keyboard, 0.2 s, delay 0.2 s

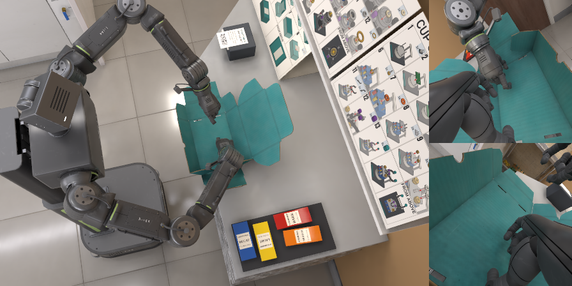R 10 1521 522, 1 100 -7, -20 7 98, 32, tips 13 9 91, 13 70 92, 5 37 62, -8 33 56, -18 33 50. L -42 1429 644, -2 100 5, -53 -6 84, 32, tips 12 -9 91, 13 -70 92, 5 -37 63, -8 -34 56, -18 -33 50. Base. Camera 1534, -1 94 35, 100 1 0

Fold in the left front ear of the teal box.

R> a1 f2 s1 x1 L> a11 r1 w7 k3 q7 l2 x1
